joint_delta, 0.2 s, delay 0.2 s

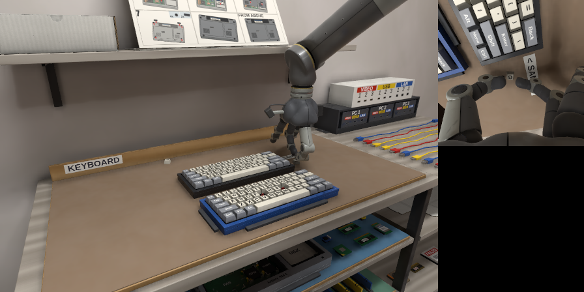R joints 67 47 40 91 -53 64 10, 528 -378 35, 0 0 -100, 74 -67 0, 17, tips 0 -22 158, 30 125 157, 0 19 160, -30 125 157. Torso joints 686. Base. Camera 203 349 352, 61 -71 -35, -76 -65 -2

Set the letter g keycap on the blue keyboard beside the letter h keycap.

R497510493500498488507489t500505500i500500500m500494500r500500500 B500500500
